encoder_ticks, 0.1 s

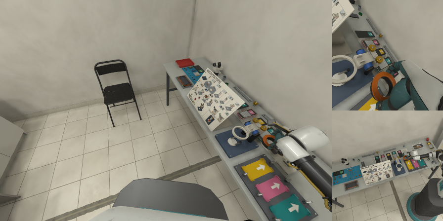R joints -14 60 110 25 -67 63, 406 -507 213, 0 0 -100, 79 -61 0, 76, tips 15 0 124, 24 91 125, 6 92 125, -10 43 56, -22 42 51. Torso joints 444. Base. Camera 68 2 783, 65 7 -76, 10 -99 0
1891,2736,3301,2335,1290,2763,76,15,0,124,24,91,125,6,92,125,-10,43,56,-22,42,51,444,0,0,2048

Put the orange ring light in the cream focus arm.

1936,2694,3308,2343,1271,2674,60,16,17,125,23,83,126,6,85,125,-10,43,56,-21,41,51,444,0,0,2048
